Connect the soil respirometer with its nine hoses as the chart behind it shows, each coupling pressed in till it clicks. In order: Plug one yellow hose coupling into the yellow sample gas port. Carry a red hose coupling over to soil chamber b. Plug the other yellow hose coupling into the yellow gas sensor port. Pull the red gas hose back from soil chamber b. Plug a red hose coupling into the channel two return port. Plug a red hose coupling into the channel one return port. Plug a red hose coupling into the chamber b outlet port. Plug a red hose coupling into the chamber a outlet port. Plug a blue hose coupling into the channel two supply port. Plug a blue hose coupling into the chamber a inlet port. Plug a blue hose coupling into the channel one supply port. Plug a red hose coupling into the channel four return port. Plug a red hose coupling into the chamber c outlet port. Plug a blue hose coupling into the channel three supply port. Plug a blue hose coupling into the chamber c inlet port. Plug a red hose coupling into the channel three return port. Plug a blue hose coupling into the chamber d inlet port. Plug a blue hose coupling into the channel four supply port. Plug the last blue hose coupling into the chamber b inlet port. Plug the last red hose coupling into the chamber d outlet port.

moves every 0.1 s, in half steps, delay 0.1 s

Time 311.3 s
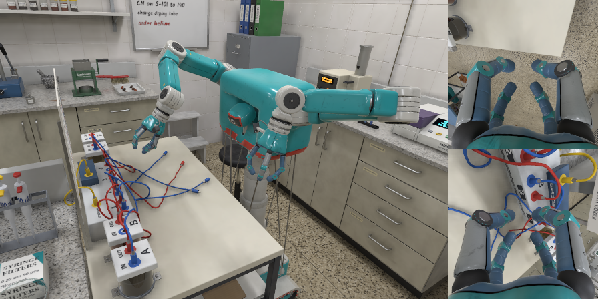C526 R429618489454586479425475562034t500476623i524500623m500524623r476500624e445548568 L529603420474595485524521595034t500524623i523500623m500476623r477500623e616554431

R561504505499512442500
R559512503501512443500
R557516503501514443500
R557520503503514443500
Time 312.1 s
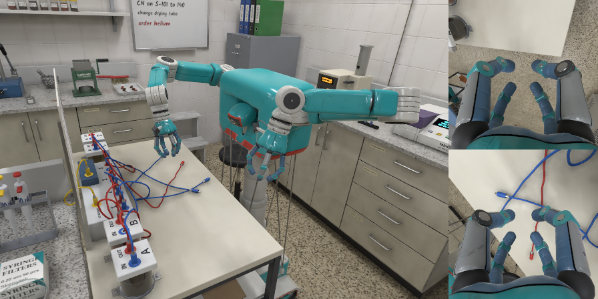C526 R456626489531593482444533576034t500476623i524500623m500524623r476500624e437569570 L529603420474595485524521595034t500524623i523500623m500476623r477500623e616554431

R546540500508510453500
R544544501507508461500
R542548501505504473500
R541548503504502483500
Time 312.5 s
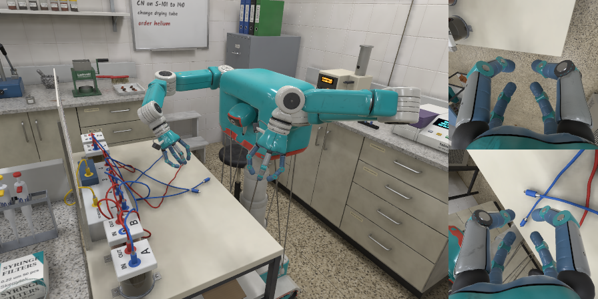C526 R466636489559579484462545581034t500476623i524500623m500524623r476500624e438583569 L529603420474595485524521595034t500524623i523500623m500476623r477500623e616554431

R531536502
R522524501
R510510501
hold
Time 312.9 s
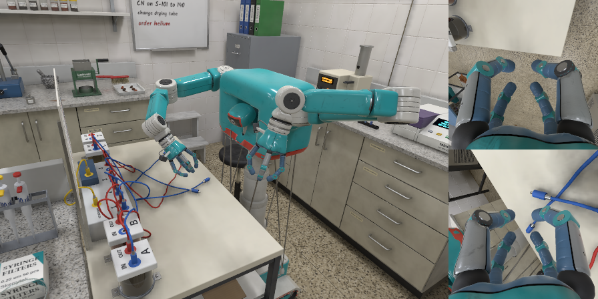C526 R472643489562577484465545582034t500476623i524500623m500524623r476500624e438588568 L529603420474595485524521595034t500524623i523500623m500476623r477500623e616554431

R500498502
hold
R502498500
R503506496500502500500
R507516491
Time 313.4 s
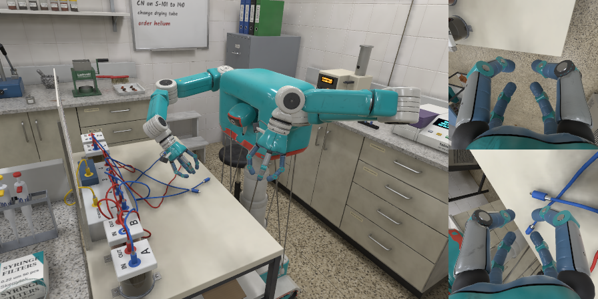C526 R472644489562577484465545582034t500476623i524500623m500524623r476500624e439588568 L529603420474595485524521595034t500524623i523500623m500476623r477500623e616554431

R512530482500504500500
R515540476500506500500
R515542476
R514538482500504500500
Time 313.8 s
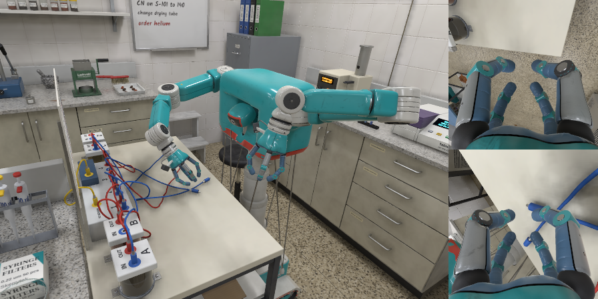C526 R475652484562577482468545583034t500476623i524500623m500524623r476500624e443593564 L529603420474595485524521595034t500524623i523500623m500476623r477500623e616554431

R511528489
R507520495e509506493
R504514500
R502510502
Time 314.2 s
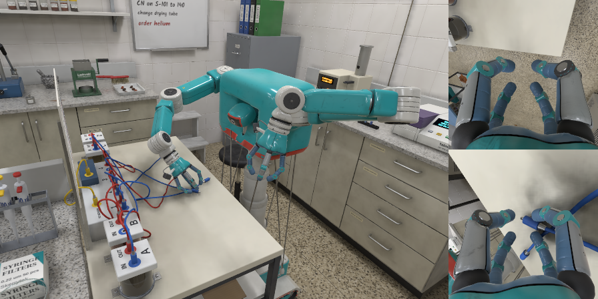C526 R476657483562577482469545583034t500476623i524500623m500524623r476500624e445596562 L529603420474595485524521595034t500524623i523500623m500476623r477500623e616554431

R500510502
R500510502
R502510504
R502510504t500505500i497500500m500497500r506500499
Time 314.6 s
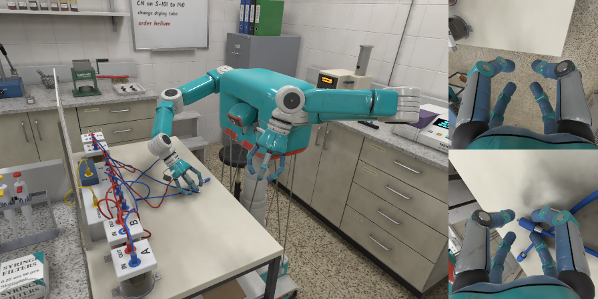C526 R476659483562577481469545583032t500476623i522500622m500522623r476500624e445597562 L529603421474595485524521595034t500524623i523500623m500476623r477500623e616554431

R502510502i497500501m500497501
Rt500505500i497500501m500497501r506500500
Rt500505500i498500501m500498501r505500500
Rt500505500i503500501m500503501r505500500
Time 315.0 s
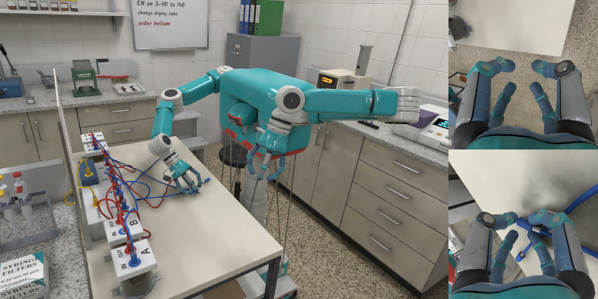C526 R476659483561577481469545584022t500482623i517500622m500517622r482500623e445597562 L529603421474595485524521595034t500524623i523500623m500476623r477500623e616554431

Rt500505500m500503501r506500500
Rt500505500r506500500
Rt500505500i503500501m500503501r506500500
Rt500505500r506500500
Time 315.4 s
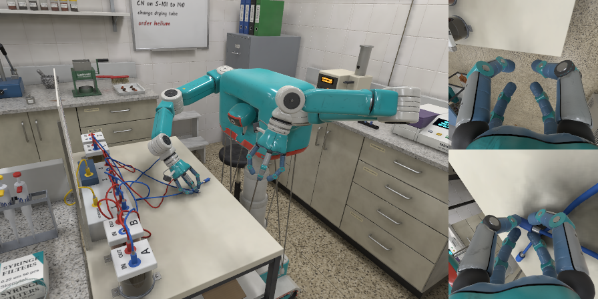C526 R476659483561577482469545584016t500488623i518500622m500518622r488500624e445597562 L529603421474595485524521595034t500524623i523500623m500476623r477500623e616554431

Rt500505500r506500500
Rt500506499r506500499
Rt500502499i501500501m500501501r503500499
Rt500510494i488500495m500488495r516500491
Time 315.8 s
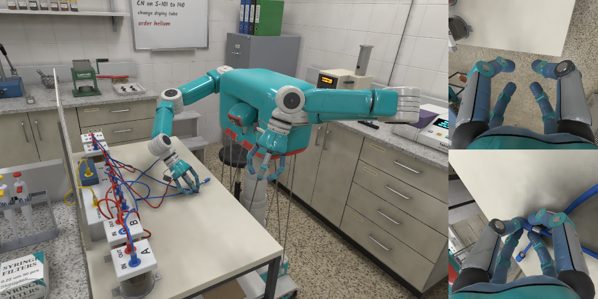C526 R476659483561577481469545584012t500492624i518500622m500518622r491500624e445597562 L529603421474595485524521595034t500524623i523500623m500476623r477500623e616554431

Rt500507496i492500498m500493498r511500494
Ri493500497
Ri493500497m500494498r511500494
Rt500507496i491500496m500492497r512500493
Rt500508496i490500496m500491496r514500492
Rt500509495i489500495m500490495r515500491
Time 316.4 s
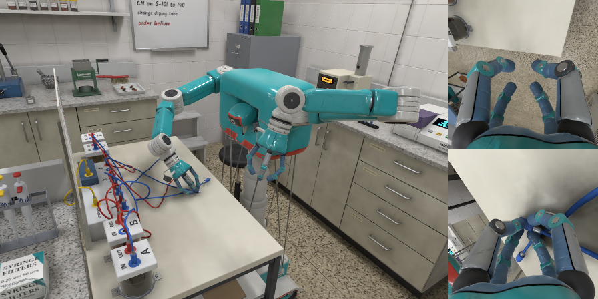C526 R476659483562576481469545583009t500494623i517500622m500516622r492500624e445597562 L529603421474595485524521595034t500524623i523500623m500476623r477500623e616554431

R502504502i487500494m500488495r516500490
R502494502t500510494i486500493m500487494r517500489
R502482500t500511493i485500492m500486493r518500488
R502472500t500511493i484500491m500485492r518500488
